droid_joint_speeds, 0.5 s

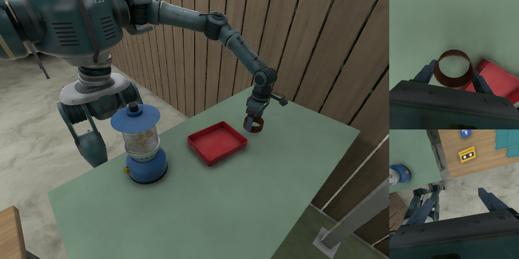R joints 154 -12 118 104 30 75 114, 323 -446 453, 0 0 -100, 0 -100 0, 110. L joints 77 47 -103 55 96 -66 16, 542 430 66, 0 0 -100, 15 -99 0, 80. Torso joints 435. Base. Camera 857 -179 570, -58 50 -65, 65 76 0

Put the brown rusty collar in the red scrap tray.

[0.00, 0.00, 0.00, -0.01, 0.00, 0.01, 0.00, 0.00, 0.18, 0.03, -0.10, 0.93, -0.28, -0.04, 0.93, 0.34, -0.004, 0.000, 0.000, 0.000]
